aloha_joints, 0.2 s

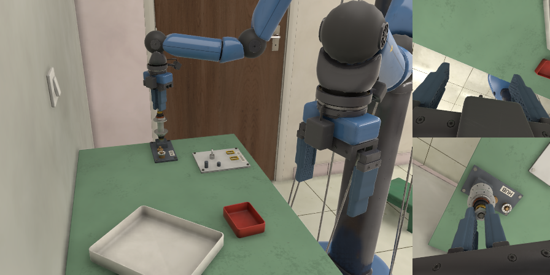R joints 24 19 79 0 -98 -51, 512 -413 164, 0 0 -100, -45 90 0, 16. L joints 25 40 73 0 -114 -25, 596 456 327, 0 0 -100, 0 -100 0, 94. Torso joints 845. Base. Camera 988 793 631, -44 -80 -42, -88 48 0
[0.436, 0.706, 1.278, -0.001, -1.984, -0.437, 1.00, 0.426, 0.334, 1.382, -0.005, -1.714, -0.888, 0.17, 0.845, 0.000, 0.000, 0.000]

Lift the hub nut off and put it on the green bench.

[0.437, 0.705, 1.278, 0.000, -1.983, -0.438, 1.00, 0.426, 0.335, 1.389, -0.004, -1.720, -1.229, 0.00, 0.845, 0.000, 0.000, 0.000]
